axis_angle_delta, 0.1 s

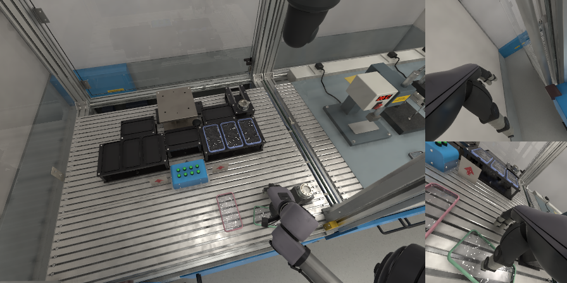R 266 -354 824, 0 0 -100, 80 -60 0, 82, tips 15 -2 125, 25 95 126, 5 95 125, -15 96 122, -38 95 107. L 500 575 1250, 3 4 -100, -99 16 -3, 96, tips 15 12 123, 26 -105 124, 5 -106 125, -16 -106 122, -40 -102 103. Base. Camera 216 -45 1581, 44 -35 -83, -62 -78 0

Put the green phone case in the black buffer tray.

right position: 0.0 0.0 -0.8; gripper: 8.0; thumb: 0.0 0.2 0.0; index: 0.0 -0.2 0.0; middle: 0.0 -0.4 0.0; ring: 0.0 -0.3 0.0; little: 0.1 -0.3 0.1
left position: 0.0 0.0 0.0
base: 0.0 0.0 0.0
